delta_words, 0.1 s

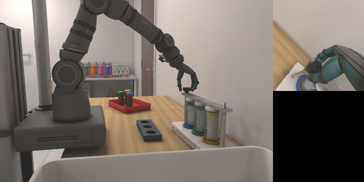R 214 142 944, -1 100 -1, 99 1 15, 37, tips 13 14 105, 20 64 106, 5 64 105. Base. Camera 328, 0 16 99, 100 0 0

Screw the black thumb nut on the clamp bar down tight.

R right 3 ccw 26 open 1t500500500i500499500m500500500 B500500500
